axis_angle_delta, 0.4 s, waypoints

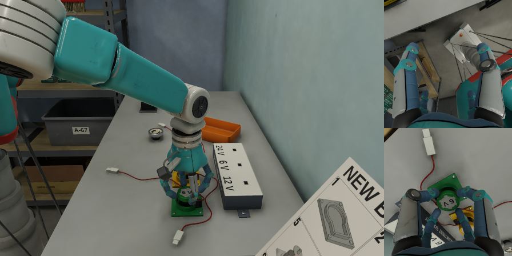R 434 -497 43, 3 2 -100, 21 98 3, 48, tips 0 -31 122, 31 0 123, 0 30 123, -30 0 123. L 277 87 254, 0 0 -100, 0 -100 0, 126, tips 0 73 123, 73 0 123, 0 -73 123, -73 0 123. Base. Camera 195 -931 441, 45 78 -44, 87 -49 1

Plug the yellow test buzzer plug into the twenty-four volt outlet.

right position: -0.1 -0.1 2.1; rotation: -0.40 0.67 -0.63 1.6; gripper: 5.9; thumb: 0.0 -0.5 0.1; index: 0.6 0.0 0.0; middle: 0.0 0.6 0.0; ring: -0.5 0.0 0.0
left position: 0.0 0.0 0.0
base: 0.0 0.0 0.0
